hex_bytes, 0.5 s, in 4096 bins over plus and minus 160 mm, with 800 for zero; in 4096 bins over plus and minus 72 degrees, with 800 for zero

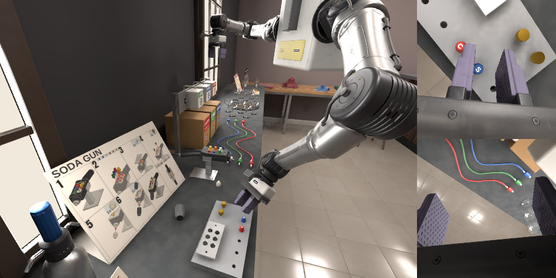R 49 39 1239, -4 100 -4, -57 1 82, 94. L 119 463 479, -60 74 -30, -44 0 90, 26. Base. Camera 549, 0 42 91, 100 -1 0

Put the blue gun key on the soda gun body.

80080080080080080000079D7CB884800800800B9E800800800
